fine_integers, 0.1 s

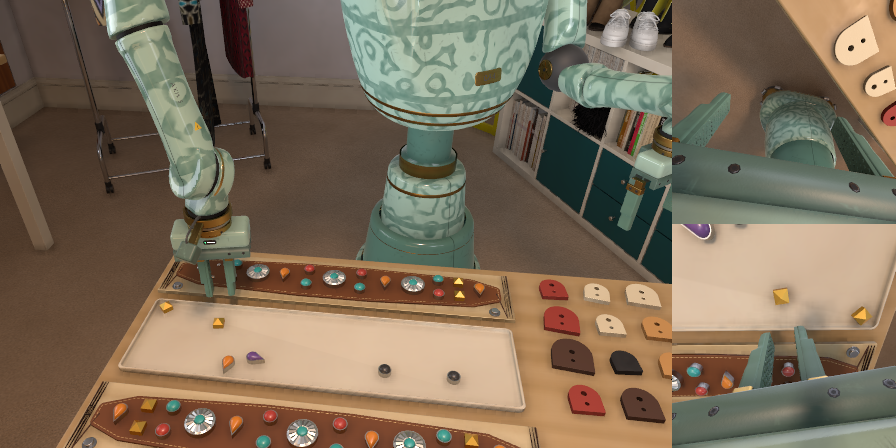R 178 -538 53, 0 0 -100, -39 -92 0, 23. L 408 172 101, 0 0 -100, 0 -100 0, 110. Base. Camera 845 -683 628, -73 39 -57, 48 88 -1
17806,-53800,5344,30731,-6307,24,2349,40759,17152,10139,-31411,1,9,11000,0,0,0

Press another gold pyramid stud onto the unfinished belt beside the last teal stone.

20301,-55283,4655,30541,-7170,12,2349,40772,17161,10125,-31415,1,6,11000,-3,1,0
